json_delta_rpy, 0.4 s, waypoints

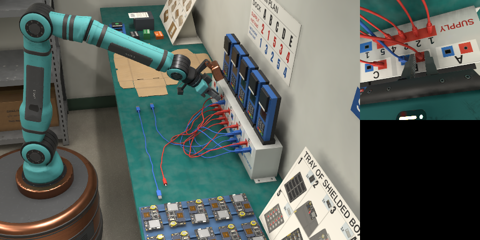R 821 -132 111, 75 0 -66, 0 100 0, 22. Base. Camera 305 -1656 1098, 19 80 -57, 98 -21 3

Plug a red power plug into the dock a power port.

{"arm": {"position": {"x": -5.0, "y": -0.4, "z": 8.7}, "rotation": {"roll": 0.3, "pitch": 0.4, "yaw": 0.1}}, "base": {"forward": -0.3, "left": 0.0, "turn_left": 0.0}}
